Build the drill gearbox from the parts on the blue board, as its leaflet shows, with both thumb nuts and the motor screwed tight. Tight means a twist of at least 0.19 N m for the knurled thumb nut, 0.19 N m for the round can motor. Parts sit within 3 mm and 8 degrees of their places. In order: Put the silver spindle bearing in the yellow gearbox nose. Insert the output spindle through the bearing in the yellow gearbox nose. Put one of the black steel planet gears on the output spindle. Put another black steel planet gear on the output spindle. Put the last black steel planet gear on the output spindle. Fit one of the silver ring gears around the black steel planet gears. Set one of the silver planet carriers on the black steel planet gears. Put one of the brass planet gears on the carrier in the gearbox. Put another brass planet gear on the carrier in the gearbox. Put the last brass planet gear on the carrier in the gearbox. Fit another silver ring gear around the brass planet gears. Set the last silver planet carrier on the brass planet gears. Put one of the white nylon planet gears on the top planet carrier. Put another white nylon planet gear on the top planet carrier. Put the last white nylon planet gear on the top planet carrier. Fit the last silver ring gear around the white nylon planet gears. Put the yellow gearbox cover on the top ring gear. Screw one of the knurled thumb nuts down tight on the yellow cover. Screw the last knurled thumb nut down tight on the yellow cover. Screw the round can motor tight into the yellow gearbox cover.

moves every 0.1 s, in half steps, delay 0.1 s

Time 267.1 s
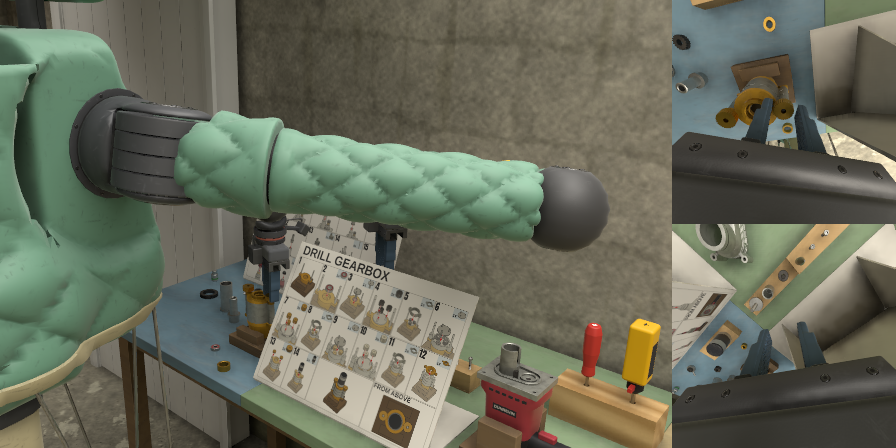C518 R528633587500600499531499405034e576563472 L468655598500600500542500409030e369586675

L499496498502572499500
L497496499500590500500
L496498498498590501500
L496498498500590500500
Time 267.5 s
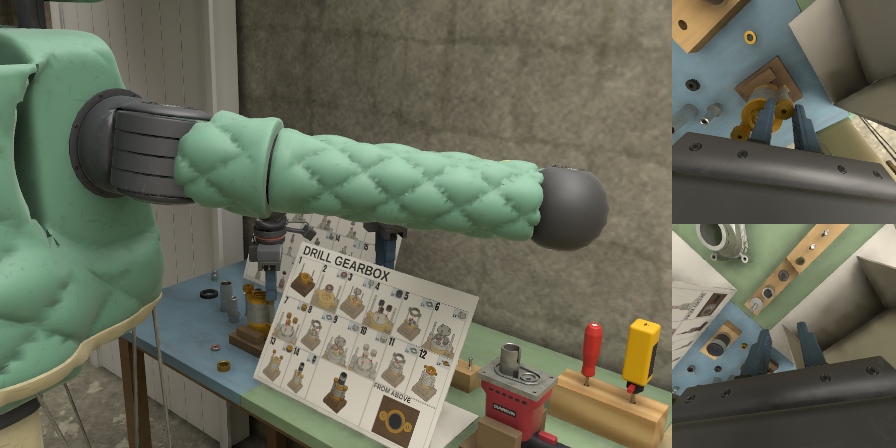C518 R528633587500600499532499405034e576563472 L468655598500600500495500400023e371581676

L497498499500586500500
L497498499500556500500
L497498499500524500500
hold
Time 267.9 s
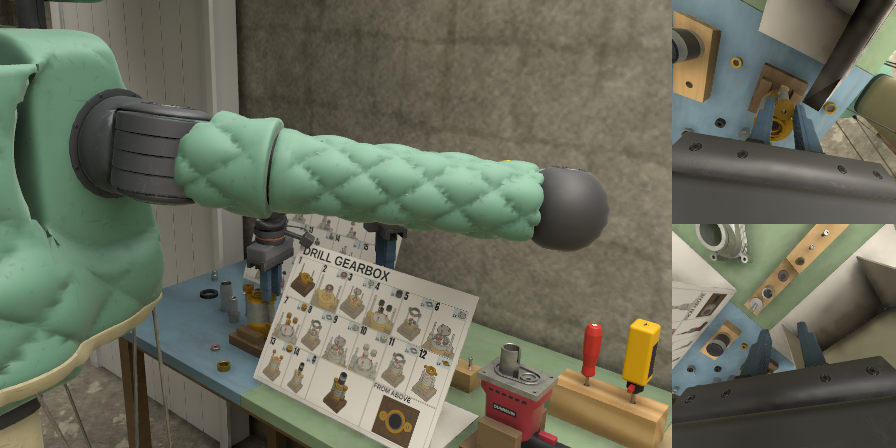C518 R528633587500600499532499405034e576563472 L468655597500600500449500414024e374575677

hold
L497498499500500500510
L497498499500500500506
hold
hold
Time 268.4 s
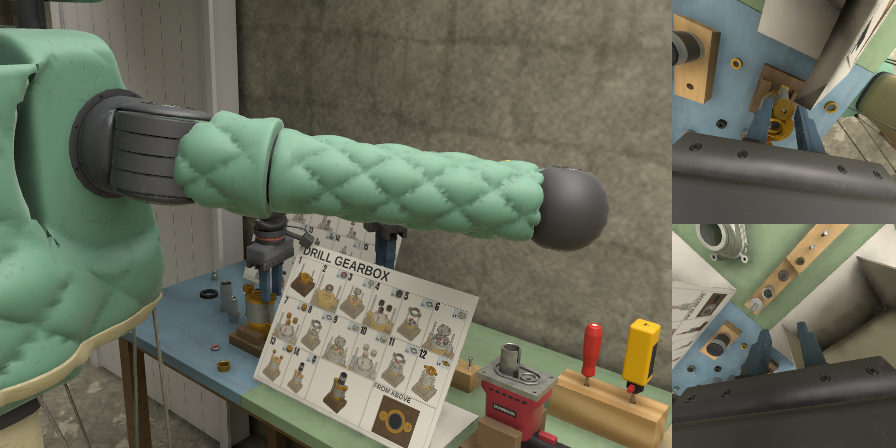C518 R528633587500600499532499405034e576563472 L468655597500600500449500414034e374574677

L497498499500494500500
L497498499500464500500
L497496499500432500500
L497496499500412500500
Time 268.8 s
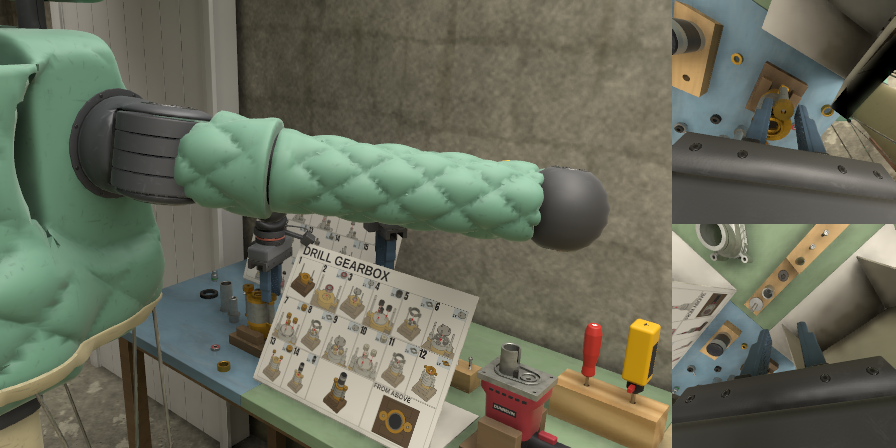C518 R528633587500600499532499405034e576563472 L468655597500600500464500407030e373575677

L497498499500412500500
L497498499502410499500
L497498499502416499500
L497498499500446500500
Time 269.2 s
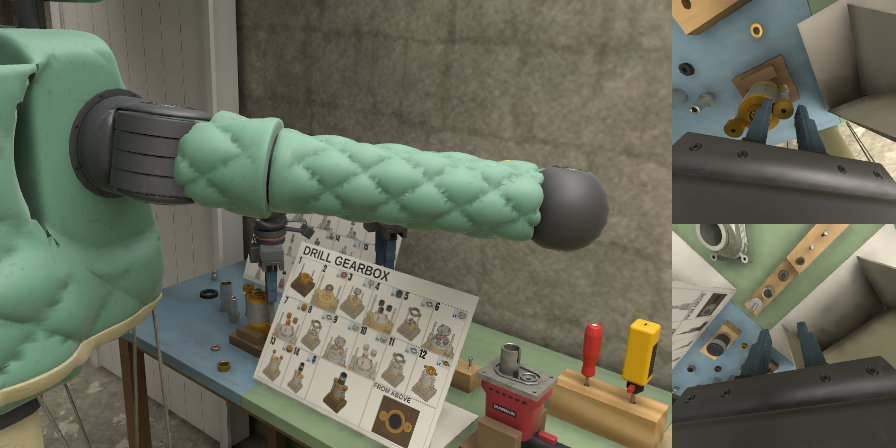C518 R528633587500600499532499405034e576563472 L468655597500600500527500404030e371583675

L497498499500480500500
hold
hold
L497498499499534498470
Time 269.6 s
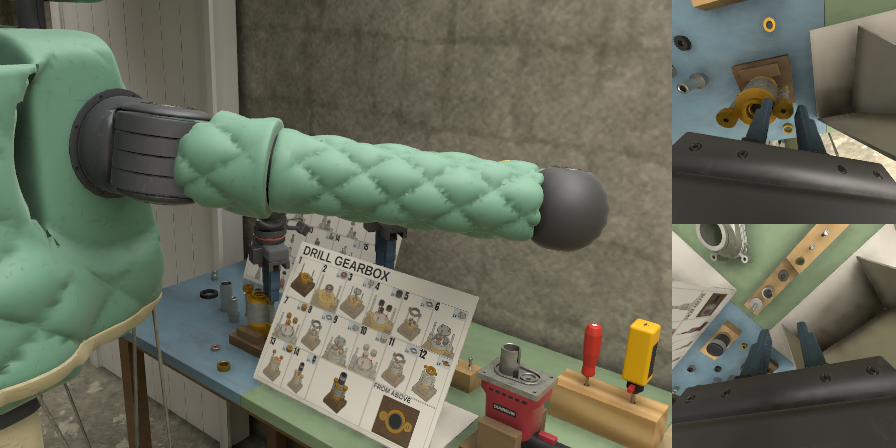C518 R528633587500600499532499405034e576563472 L468655598500600500542500409030e370585675

L497498499500562500500
L497498499500550500500
L499498498500520500500
hold
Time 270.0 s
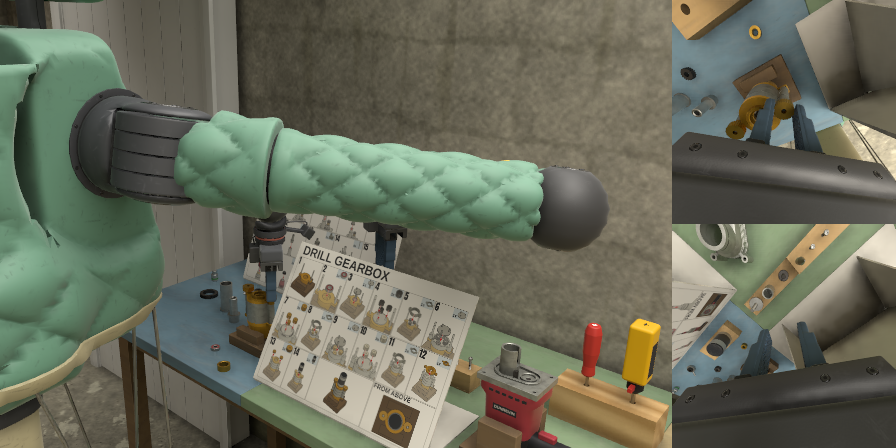C518 R528633587500600499532499405034e576563472 L468655598500600500514500401024e371582676

hold
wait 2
L499496498500530500500
L499496498499558498500
L499498498499572498500
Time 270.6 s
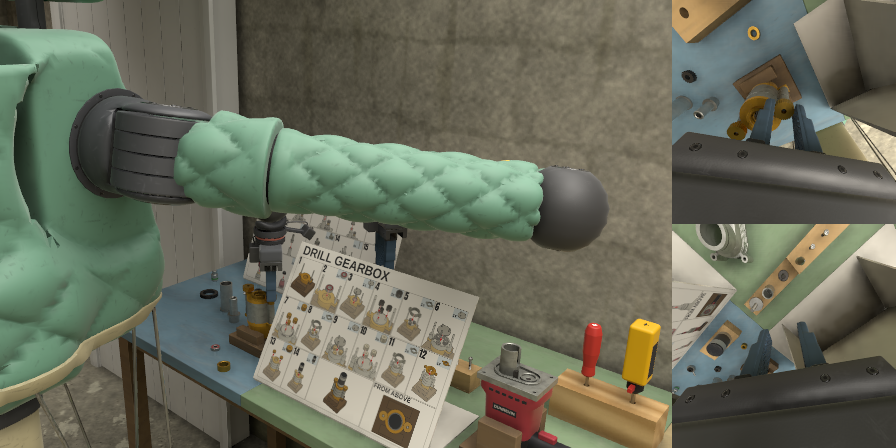C518 R528633587500600499532499405034e576563472 L468655598500600500506500400024e371581676

L496496498500568500500
L496496498500546500500
hold
L497496499500504500500
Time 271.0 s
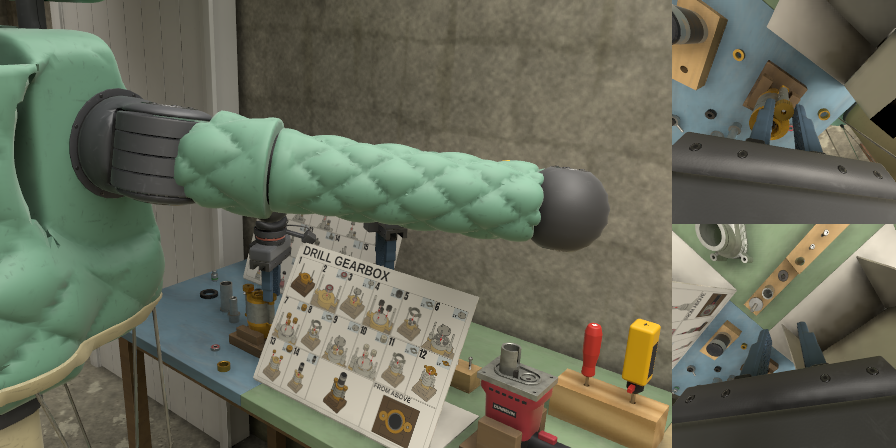C518 R528633587500600499531499405034e576563472 L468655597500600500463500407024e373576677

hold
L497496499500500500510
L497496499500500500506
hold
hold
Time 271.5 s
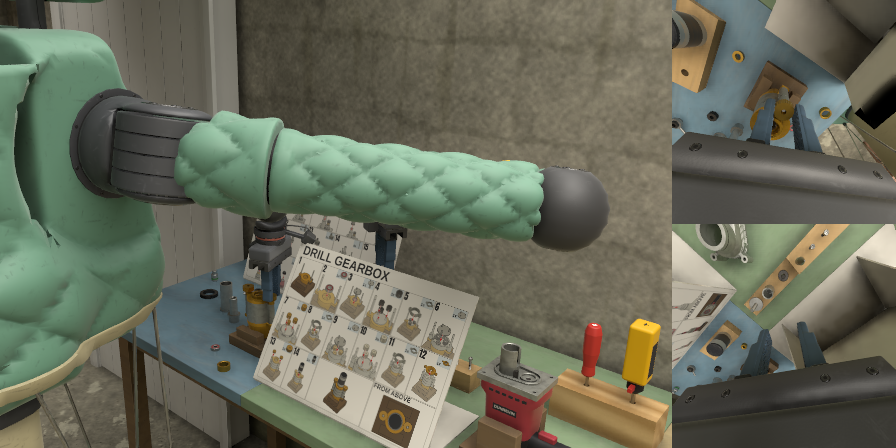C518 R528633587500600499532499405034e576563472 L468655597500600500462500408024e373576677

L497498499500494500500
L497498499500456500500
L497498499500412500500
L497500499500388500500
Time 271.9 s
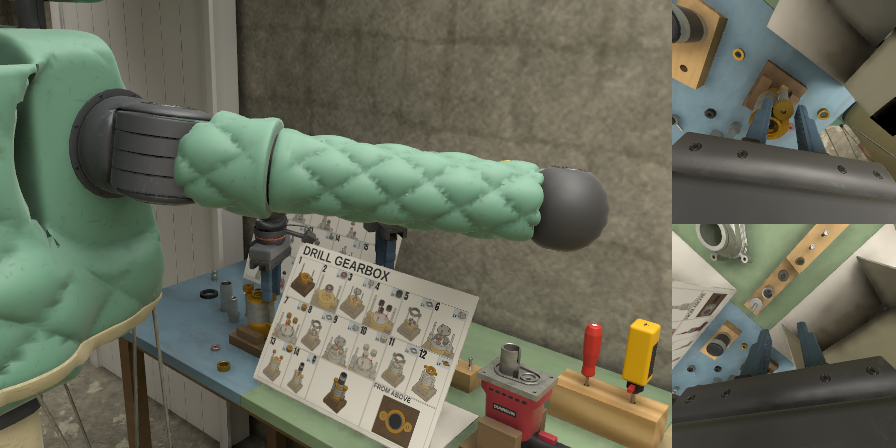C518 R528633587500600499532499405034e576563472 L468655597500600500472500404030e373577676

L497498499500394500500
L497498499500430500500
L497498499502470499500
L497498499
